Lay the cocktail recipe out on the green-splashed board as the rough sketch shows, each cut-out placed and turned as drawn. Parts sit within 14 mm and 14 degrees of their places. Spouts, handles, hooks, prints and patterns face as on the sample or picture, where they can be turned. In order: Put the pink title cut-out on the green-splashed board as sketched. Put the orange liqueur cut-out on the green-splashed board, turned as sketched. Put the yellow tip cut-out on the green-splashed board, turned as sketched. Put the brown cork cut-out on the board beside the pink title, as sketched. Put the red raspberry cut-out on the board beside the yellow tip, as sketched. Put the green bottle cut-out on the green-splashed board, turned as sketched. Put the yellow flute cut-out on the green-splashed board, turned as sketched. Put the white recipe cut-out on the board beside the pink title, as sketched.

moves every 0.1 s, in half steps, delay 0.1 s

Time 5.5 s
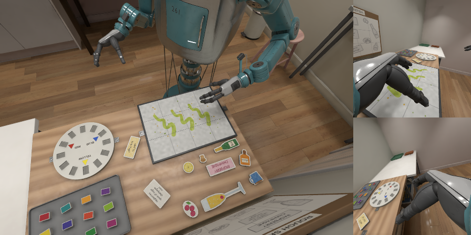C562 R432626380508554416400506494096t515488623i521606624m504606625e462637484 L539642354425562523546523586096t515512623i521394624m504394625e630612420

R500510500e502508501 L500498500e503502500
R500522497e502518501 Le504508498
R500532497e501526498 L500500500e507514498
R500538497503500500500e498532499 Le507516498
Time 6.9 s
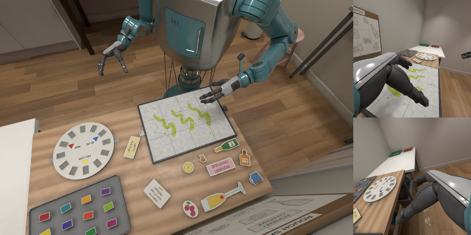C562 R432640379508556418400507495096t515488623i521606624m504606625e462648484 L540642354425562523546523586096t515512623i521394624m504394625e632618419

Li498500500m500520498
Li496500500m500547483
Li495500500m502556459
Lm502540454
Li498500500m502516466
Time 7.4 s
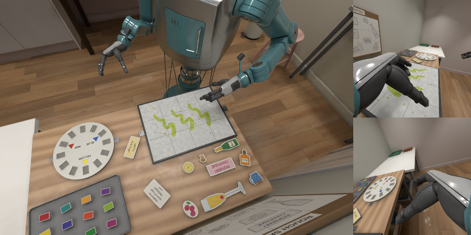C562 R432640379508556418400507495096t515488623i521606624m504606625e462648484 L539642354425562523546523586080t515512623i518394624m504440608e632618419

hold
hold
L510496487502498497500t500499500i499501500
L520494470508494493500t500494501i499507501
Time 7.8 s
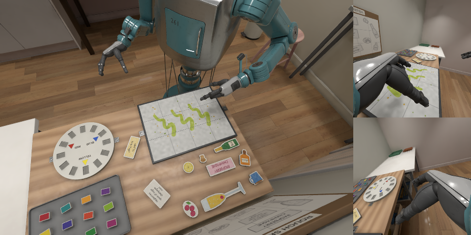C562 R432640379508556418400507495096t515488623i521606624m504606625e462648484 L539642354425562523546523586072t515512623i516395624m506456575e632618419

L531490453513490490500t500488501i500511501
L537488443513488487500t500486500i500514498
L540488435515486484500t500487496i500513492
L537488430515484484500t500488489i500510491
